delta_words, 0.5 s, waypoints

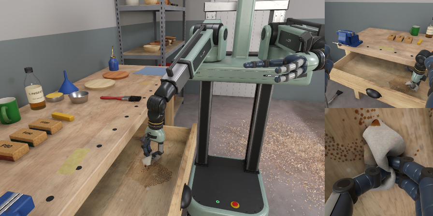R -48 557 773, -8 100 2, -82 -8 56, 0, tips 0 7 141, 12 16 144, -12 16 145. L 275 145 596, -98 10 -17, -16 5 99, 126, tips 0 75 145, 12 -74 147, -12 -74 147. Camera 1292, -1 39 92, 100 2 0

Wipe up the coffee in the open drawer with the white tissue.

R right 55 down 1 near 64 tipnear 4 tipright 14t500517488i500485494m500481493 L near 1
